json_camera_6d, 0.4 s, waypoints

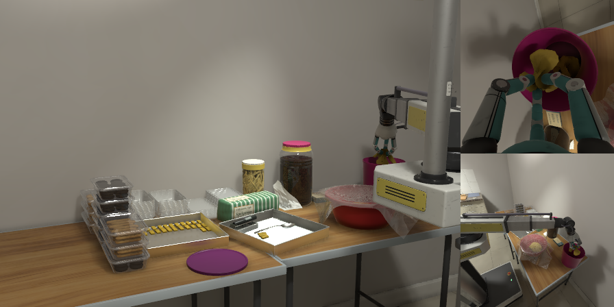R 679 -11 2177, 13 80 59, -39 58 -71, 13, tips 0 -13 145, 14 9 145, -12 7 145. Camera 614, -1 -98 -19
{"arm": {"position": [0.679, -0.011, 2.177], "rotation": [0.912, 0.140, -0.387, -0.392, 0.582, -0.712], "gripper": 0.013, "thumb": [0.000, -0.013, 0.145], "index": [0.014, 0.009, 0.145], "middle": [-0.012, 0.007, 0.145]}}

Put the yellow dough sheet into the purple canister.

{"arm": {"position": [0.681, 0.007, 2.181], "rotation": [0.899, 0.003, -0.438, -0.405, 0.387, -0.828], "gripper": 0.010, "thumb": [0.000, -0.012, 0.145], "index": [0.013, 0.008, 0.145], "middle": [-0.011, 0.006, 0.144]}}
